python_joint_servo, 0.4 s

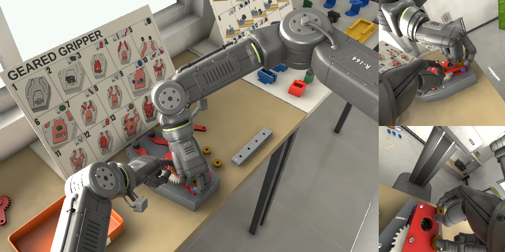R joints 98 23 -111 85 136 -79 -104, 438 -47 76, 0 0 -100, -90 43 0, 16, tips 13 25 104, 20 53 105, 6 55 106, -8 36 47, -18 35 43. L joints 69 34 -77 89 112 -53 -35, 495 2 66, -21 -26 -94, -20 95 -22, 0, tips 27 -65 79, 24 -92 102, 4 -33 53, -8 -32 49, -19 -32 46. Torso joints 606. Base. Camera 200 315 701, 40 -57 -72, -81 -59 1
right.servo_j([1.705, 0.394, -1.936, 1.482, 2.381, -1.383, -1.819])
right.gripper.move(0.016)
right.move_thumb(0.013, 0.025, 0.104)
right.move_index(0.020, 0.053, 0.105)
right.move_middle(0.006, 0.055, 0.106)
right.move_ring(-0.008, 0.036, 0.047)
right.move_little(-0.018, 0.035, 0.043)
left.servo_j([1.204, 0.595, -1.347, 1.554, 1.956, -0.931, -0.614])
left.gripper.move(0.000)
left.move_thumb(0.027, -0.065, 0.079)
left.move_index(0.024, -0.092, 0.102)
left.move_middle(0.004, -0.033, 0.053)
left.move_ring(-0.008, -0.032, 0.049)
left.move_little(-0.019, -0.032, 0.046)
torso.move(0.606)
base.move(0.000, 0.000, 0.000)

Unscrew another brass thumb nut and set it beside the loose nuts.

right.servo_j([1.761, 0.533, -1.993, 1.661, 2.391, -1.044, -1.426])
right.gripper.move(0.021)
right.move_thumb(0.012, 0.023, 0.104)
right.move_index(0.020, 0.055, 0.105)
right.move_middle(0.006, 0.058, 0.106)
right.move_ring(-0.008, 0.035, 0.047)
left.servo_j([1.209, 0.593, -1.357, 1.555, 1.944, -0.933, -0.601])
left.move_index(0.022, -0.085, 0.105)
left.move_ring(-0.008, -0.032, 0.050)
left.move_little(-0.018, -0.032, 0.046)
